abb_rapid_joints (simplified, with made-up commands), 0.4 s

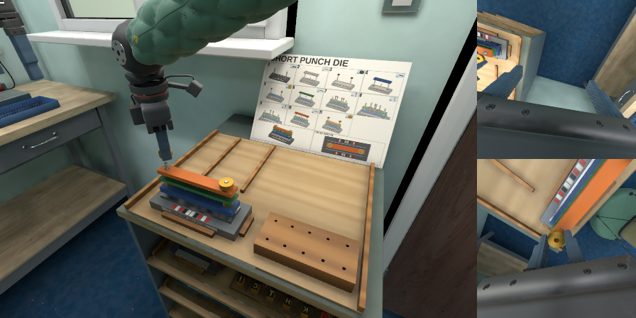R joints 128 10 -116 101 -55 68 121, 663 154 152, 1 1 -100, -72 -70 -1, 27. L joints -8 128 26 114 130 -87 35, 588 404 325, 0 0 -100, 0 100 0, 110. Torso joints 473. Base. Camera 309 -171 431, 76 32 -56, 37 -93 -3
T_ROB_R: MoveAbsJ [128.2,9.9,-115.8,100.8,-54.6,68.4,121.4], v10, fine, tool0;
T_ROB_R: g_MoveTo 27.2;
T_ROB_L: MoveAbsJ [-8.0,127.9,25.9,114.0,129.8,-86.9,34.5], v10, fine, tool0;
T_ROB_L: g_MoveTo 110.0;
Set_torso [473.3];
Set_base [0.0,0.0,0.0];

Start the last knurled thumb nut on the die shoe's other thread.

T_ROB_R: MoveAbsJ [128.2,10.2,-115.2,101.8,-54.6,68.6,120.5], v30, fine, tool0;
T_ROB_R: g_MoveTo 17.3;
